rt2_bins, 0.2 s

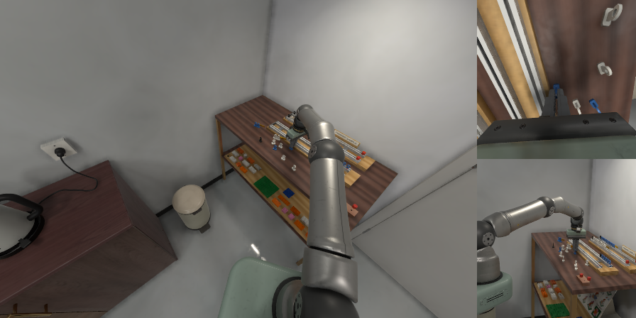R 774 60 854, 3 3 -100, -73 68 0, 4. Base. Camera 8 171 1544, 63 18 -75, 27 -96 0

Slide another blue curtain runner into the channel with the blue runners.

0 126 122 149 128 128 131 255 128 128 128
